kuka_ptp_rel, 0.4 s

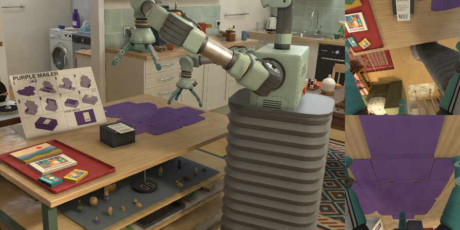R joints 80 48 -90 62 -110 90 35, 592 -398 943, 5 16 -99, -65 76 9, 142, tips 0 -105 130, 91 53 132, -91 53 132. L joints 125 38 -103 84 -109 127 -89, 509 242 1270, 0 0 -100, 0 -100 0, 142, tips 0 109 127, 94 -54 130, -94 -54 130. Torso joints 443. Base. Camera -227 1686 1587, 37 -88 -30, -92 -39 3

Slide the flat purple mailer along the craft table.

R: PTP_REL {A1 -0.01, A2 -0.07, A3 -0.03, A4 -0.17, A5 0.05, A6 -0.01, A7 -0.10}
L: PTP_REL {A1 -0.03, A2 -0.06, A3 -0.02, A4 -0.10, A5 0.00, A6 -0.01, A7 -0.04}
